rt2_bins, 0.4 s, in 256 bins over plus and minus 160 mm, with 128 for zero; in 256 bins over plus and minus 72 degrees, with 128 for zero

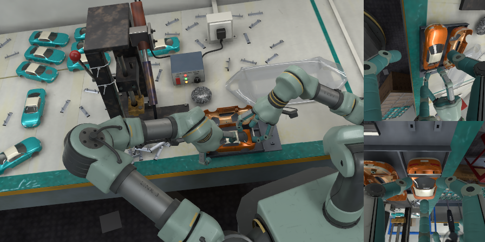R 493 -30 72, 12 49 -86, -73 63 25, 47, tips 0 -32 146, 27 15 146, -27 16 146. L 446 107 140, 29 -30 -91, 93 29 20, 87, tips 0 52 147, 45 -26 146, -45 -26 146. Base. Camera -247 322 1192, 61 -11 -79, -32 -94 -11

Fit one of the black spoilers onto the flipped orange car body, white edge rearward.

0 127 126 128 127 128 127 190 128 130 128 128 128 128 129 127 128 128 128 128 128 128 128 97 128 128 128 128 128 128 128 128 128 128 128 128
